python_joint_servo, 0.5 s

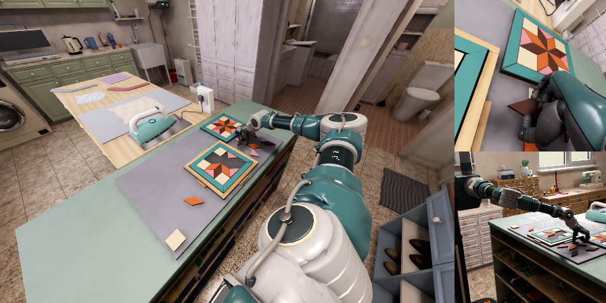R joints 45 87 -66 75 89 -32 7, 482 -610 14, -1 0 -100, 96 -29 -1, 16, tips 17 24 106, 17 68 107, 6 43 72, -10 40 64, -21 39 57. Torso joints 729. Base. Head -48 44. Camera 106 -68 574, 48 -53 -70, -75 -66 0
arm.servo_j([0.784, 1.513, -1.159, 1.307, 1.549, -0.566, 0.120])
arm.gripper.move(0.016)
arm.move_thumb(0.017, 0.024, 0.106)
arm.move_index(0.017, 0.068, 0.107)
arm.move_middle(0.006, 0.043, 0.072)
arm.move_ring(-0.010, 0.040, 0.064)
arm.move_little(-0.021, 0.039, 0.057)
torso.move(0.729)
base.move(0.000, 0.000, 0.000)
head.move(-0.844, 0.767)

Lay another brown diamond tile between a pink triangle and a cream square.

arm.servo_j([0.794, 1.570, -1.140, 1.436, 1.498, -0.595, 0.181])
arm.gripper.move(0.001)
arm.move_thumb(0.017, 0.030, 0.105)
arm.move_index(0.018, 0.060, 0.105)
arm.move_middle(0.006, 0.043, 0.066)
arm.move_ring(-0.010, 0.040, 0.059)
arm.move_little(-0.021, 0.040, 0.054)
